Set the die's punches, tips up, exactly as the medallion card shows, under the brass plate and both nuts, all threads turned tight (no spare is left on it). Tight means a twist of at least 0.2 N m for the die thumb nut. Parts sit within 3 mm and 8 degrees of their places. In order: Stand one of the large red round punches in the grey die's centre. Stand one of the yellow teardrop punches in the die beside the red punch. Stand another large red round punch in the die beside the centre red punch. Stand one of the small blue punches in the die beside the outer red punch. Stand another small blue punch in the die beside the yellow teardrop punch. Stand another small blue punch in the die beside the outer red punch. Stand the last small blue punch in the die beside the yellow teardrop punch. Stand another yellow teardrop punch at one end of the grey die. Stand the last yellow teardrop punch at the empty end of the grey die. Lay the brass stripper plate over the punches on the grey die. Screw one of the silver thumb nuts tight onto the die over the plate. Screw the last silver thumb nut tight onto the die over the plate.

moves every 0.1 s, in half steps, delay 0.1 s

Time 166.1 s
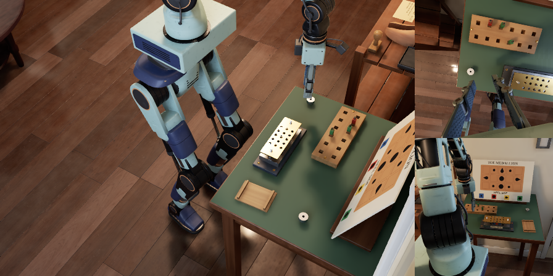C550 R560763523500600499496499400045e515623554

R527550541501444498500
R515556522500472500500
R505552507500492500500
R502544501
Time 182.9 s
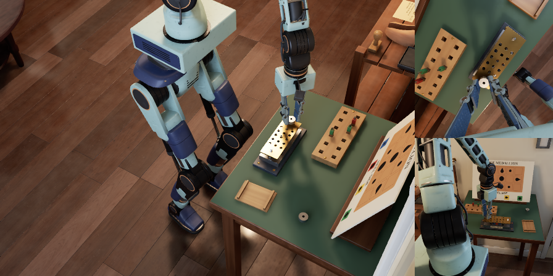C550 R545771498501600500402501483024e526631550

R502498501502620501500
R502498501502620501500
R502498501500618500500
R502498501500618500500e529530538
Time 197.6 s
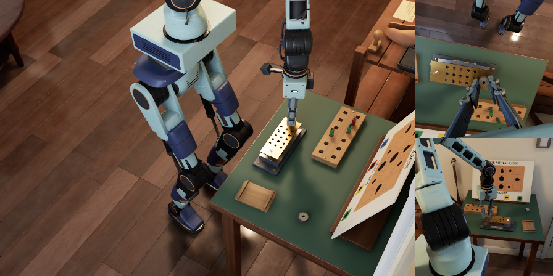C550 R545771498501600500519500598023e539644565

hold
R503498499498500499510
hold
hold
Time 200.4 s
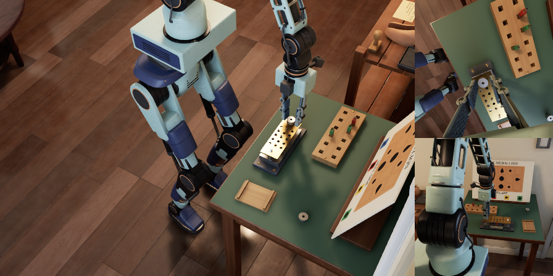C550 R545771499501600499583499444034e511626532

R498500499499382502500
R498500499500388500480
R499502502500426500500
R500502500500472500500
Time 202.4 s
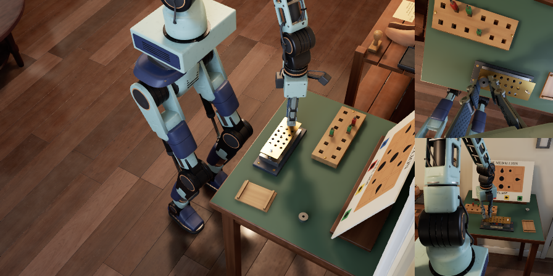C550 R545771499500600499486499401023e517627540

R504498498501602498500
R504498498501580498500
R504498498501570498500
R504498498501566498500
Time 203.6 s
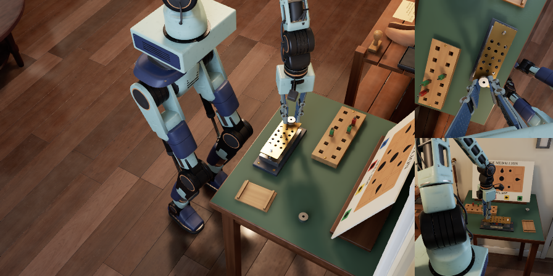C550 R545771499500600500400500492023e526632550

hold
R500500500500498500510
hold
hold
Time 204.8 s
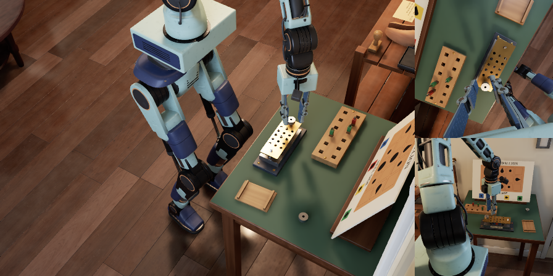C550 R545764489500600500401500484036e524630549

R502496397500442500500
R503498395497438501500e505532431
R504500394498436499500e501534431
R503500395498434499500
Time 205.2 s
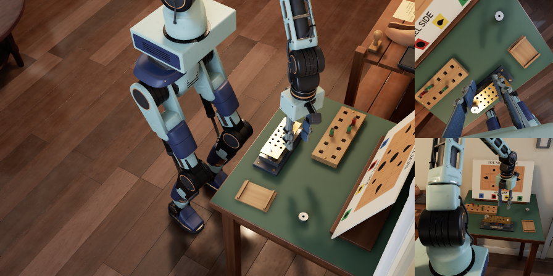C550 R546763467500600500417500444044e525636534

R503500395498434499500
R504498396498434499500
R503502395498434499500
R502506397498436499500
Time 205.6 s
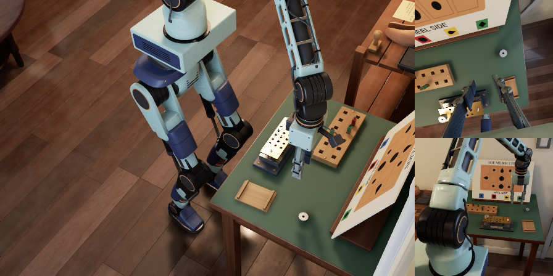C550 R546763444500600500455500411044e523645517

R503522407498448499500
R504540421497464498500
R503554446497478498500
R502556476498490499500
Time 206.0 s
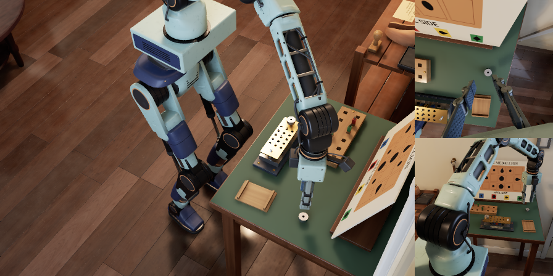C550 R547769426500600500488500401044e519659501

R503548495
R504538500
R502522501
hold
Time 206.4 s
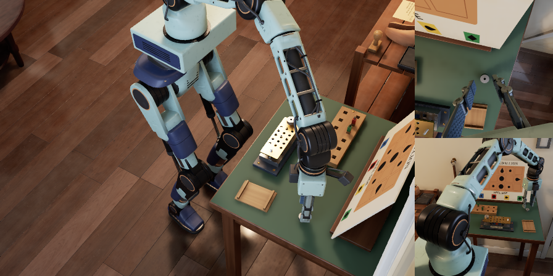C550 R547779424500600500490500400044e520667497

hold
R500500500
R500502500
R498508499
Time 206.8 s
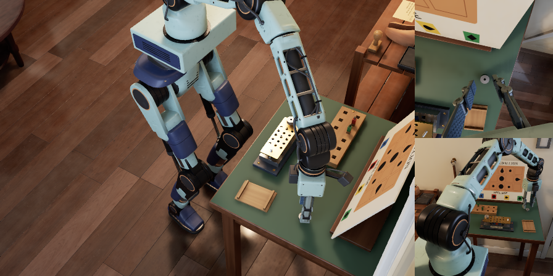C550 R547779424501600500490500400044e520667497

R497518498
R498526496
R499526497
R498516499
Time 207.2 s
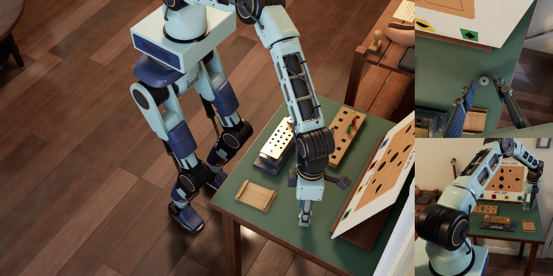C550 R547783424500600500490500400044e520669496

R497506501500502500474
R500500500
hold
hold
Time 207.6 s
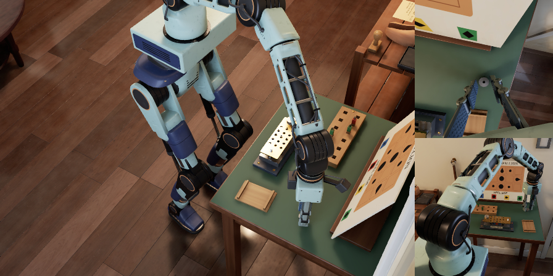C550 R546785424501600500489500401028e520670496

hold
hold
hold
R500486500500500500490e505492507
R500464500
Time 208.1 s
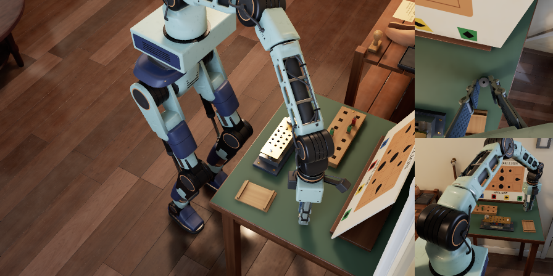C550 R547785424501600500489500401025e520670496

R500434504500494500500
R496412507500484500500
R490410525500460500500
R482426547502432501500
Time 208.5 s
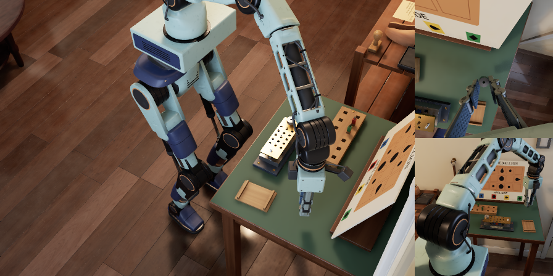C550 R546772424501600499495499400025e519662499

R477452568502416501500
R471474578502410501500
R469492581501410503500e468436539
R469498581501408503500e466444538
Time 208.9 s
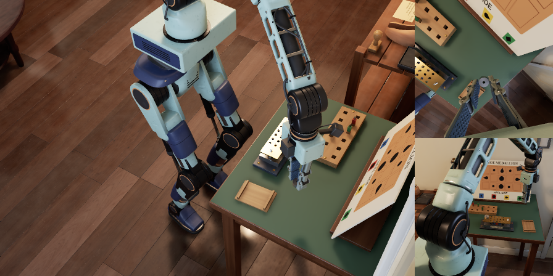C550 R541761437501600499551499414025e512644507

R471500582502408501500e460450533
R469500581502408501500
R469502581502412501500
R471508582502416501500
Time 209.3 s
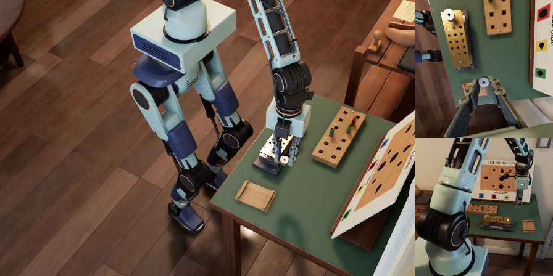C550 R535760455501600499594499466025e503632515

R474514573502438501500
R480522558502464501500
R488528537502484501500
R494530515
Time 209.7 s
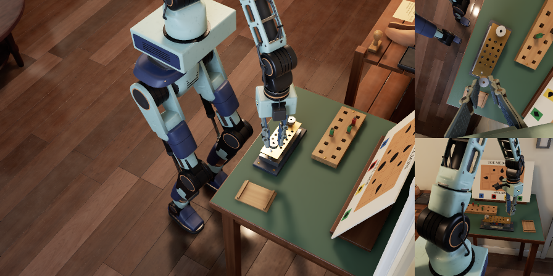C550 R529763471501600499599499512025e497626520

R498522503
hold
hold
R500500500
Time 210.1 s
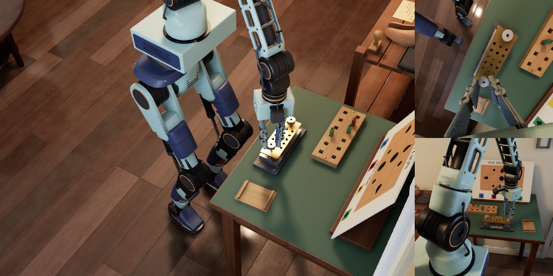C550 R528768473500600500599500514025e498627518

R502502501
R502504501
R502506501
R502510501
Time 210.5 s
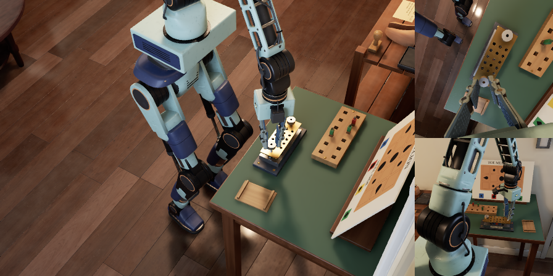C550 R529768473500600500599500514025e498628518

R502516501
R500500500
hold
hold
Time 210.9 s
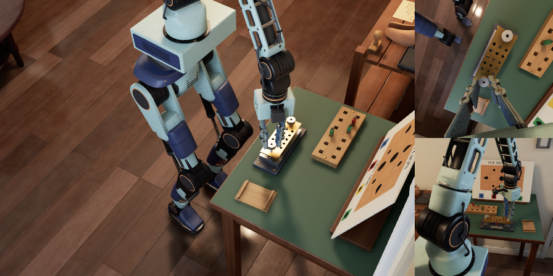C550 R529768473500600500599500514025e498628518

R500500500
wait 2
R500500500
R500504500
R500506500
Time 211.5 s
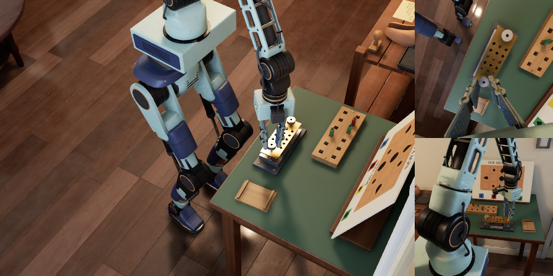C550 R529768473500600500599500514025e498628518

R500506500
R502506501
R502506501
R499506502
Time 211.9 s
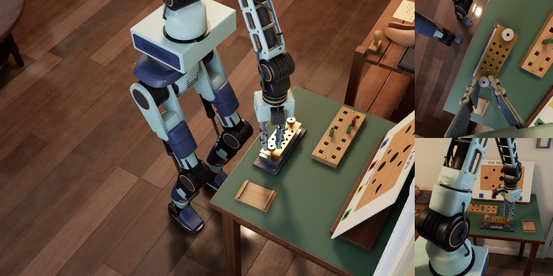C550 R529770473500600500599500514025e499628517

R499506502
R501506503
R501508503
hold
R501506503
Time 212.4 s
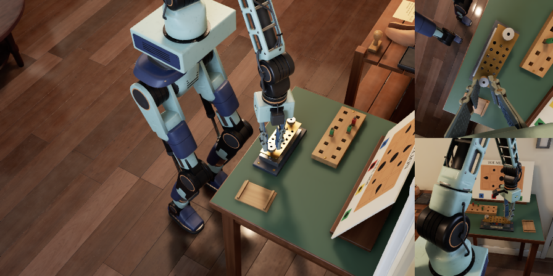C550 R529770473500600499599500514025e499629517

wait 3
R500506504
R501508505
R502506504
R503506502
R503506502501500498500
R503508502
R503508499
R503506499
R501506498
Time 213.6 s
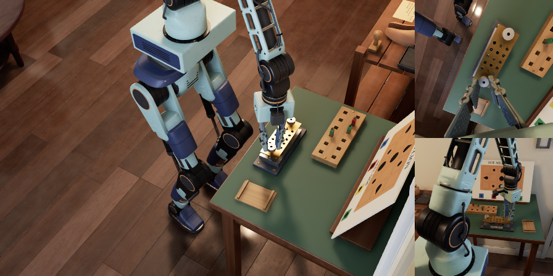C550 R529770473500600499599500514025e499629517

R500506500
hold
R498506499
R497506501
R496506502
R498506503
R497506505
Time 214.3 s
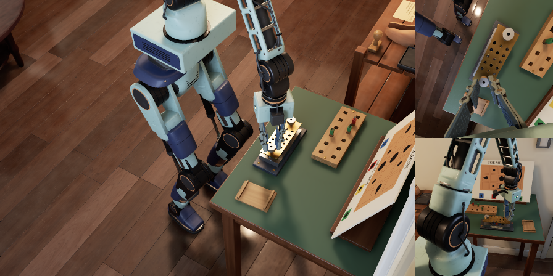C550 R529770473501600499599499514025e498628517

hold
R499508506
R500508507
R502506508
hold
R503508506
R505508507
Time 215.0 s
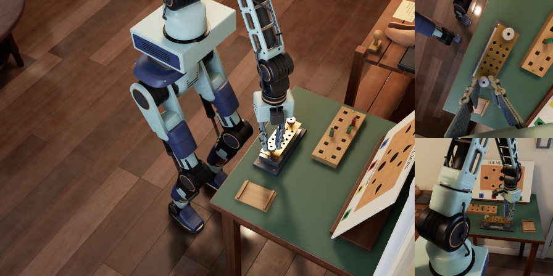C550 R529770473501600499599499514025e498628517

R508506507
R509506505
R508506502
hold
R511506502
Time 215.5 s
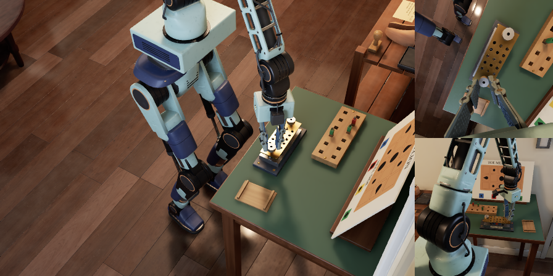C550 R529770473501600499599500514025e499629517

R510506499
R508506498
R506506497
R505506496
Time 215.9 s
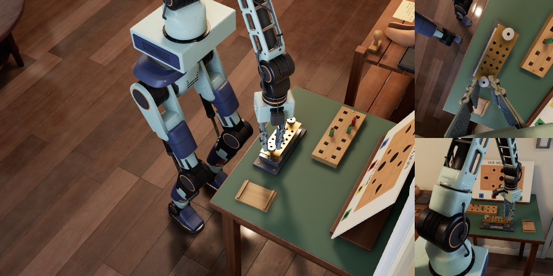C550 R529770473500600500599500514025e499629516

R502506497
R499506497
R498506499
hold
R497506498
hold
R496506500
R493506500
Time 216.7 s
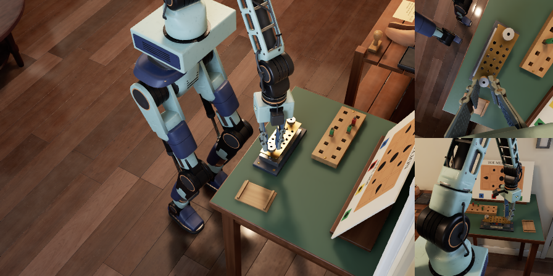C550 R529770473501600500599499514025e498629516

R491506499
R489508503
R488506505
R487506506
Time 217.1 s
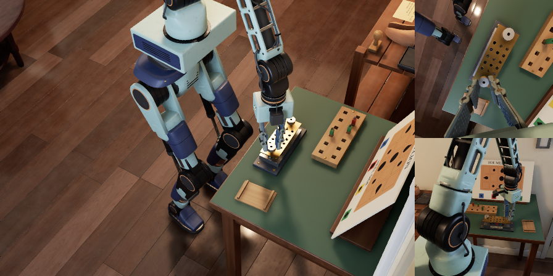C550 R528770473502600499599498514025e498628517

R484508507
R486508508
R489508507
R493508505
R495508504502500501500
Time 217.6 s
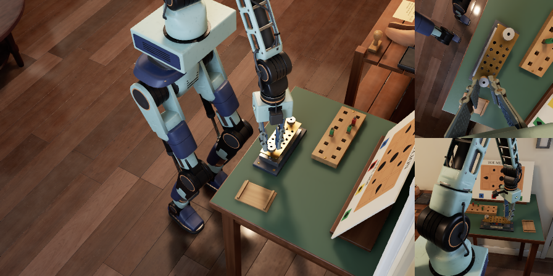C550 R528770473502600498599498514025e497628517

R498506503
R499504502
R500500500
R501502498
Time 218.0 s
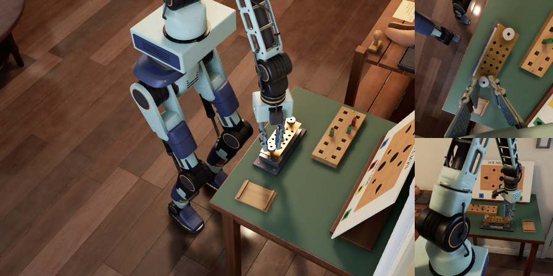C550 R529770473502600498599498514025e497628517

R501504498
R501506498
R503506499
R502506501
R503506502
R505506503
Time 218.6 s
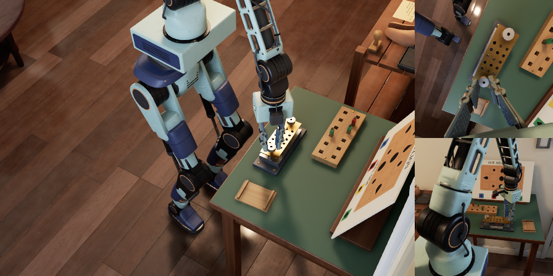C550 R529770473502600499599498514025e497628516

R506506506
hold
R510506506
R512506507
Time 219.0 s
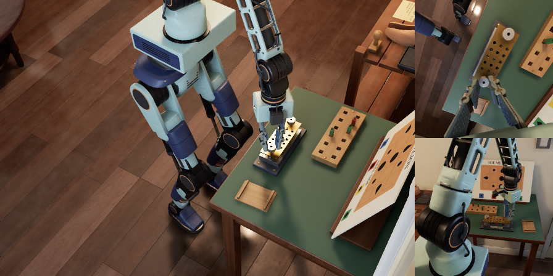C550 R529770473501600498599499514025e498628517

R513506510
R512506507
R507506504500498500500
R503506502
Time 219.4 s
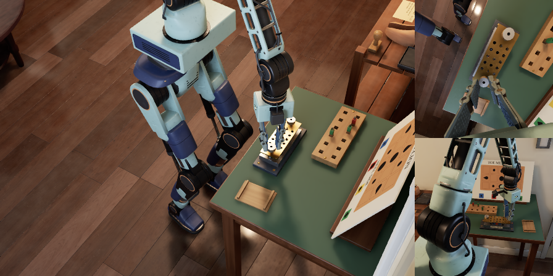C550 R529770473501600498599500514024e499628517

R502504501500500500500
R500502500
R498498499
R497498498
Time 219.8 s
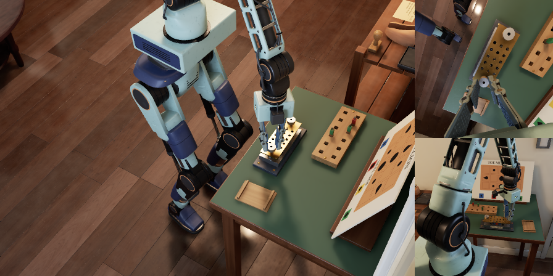C550 R529770473500600498599500514024e499628517

R497502498
R497504498
R497508498
hold
R495506497
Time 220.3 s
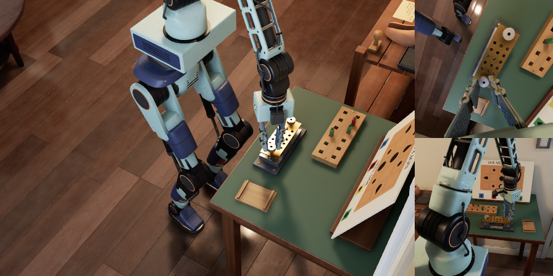C550 R529770473501600498599500514024e498628517

R489506496499500502500
hold
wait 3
R491502499
R494500499
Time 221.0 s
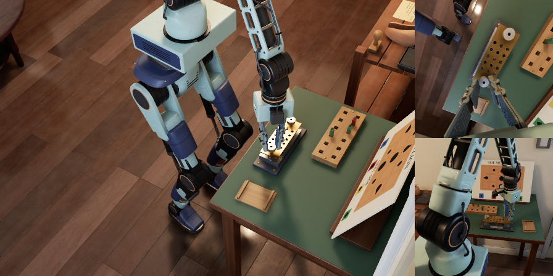C550 R529770473501600498599499515024e498628517

R497500501
R499502502
R499504502
R497508501
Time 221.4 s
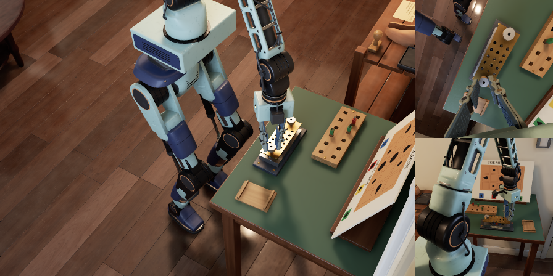C550 R529770473501600497599500514024e498628517

hold
R500506500502498501500
hold
hold
hold
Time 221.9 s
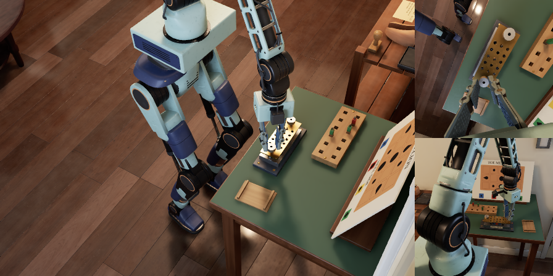C550 R529770473500600498599500515024e498628517

R502506501
R504506500
R506506501
hold
R509506501
R512506500
R514506499
R515506497
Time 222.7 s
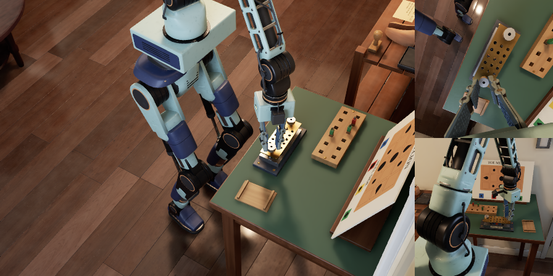C550 R529770473500600498599501515024e499629517

R516504496
R514502496
R509500496
R505498499
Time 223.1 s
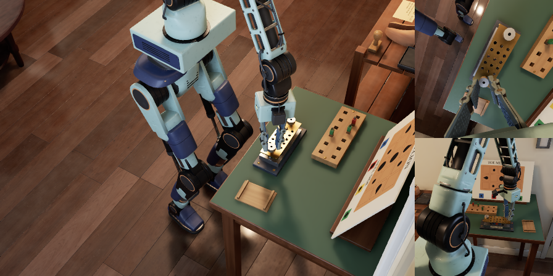C550 R529770473499600499599501515024e499629517

R501500498
R501502498
R501506498
R501508498
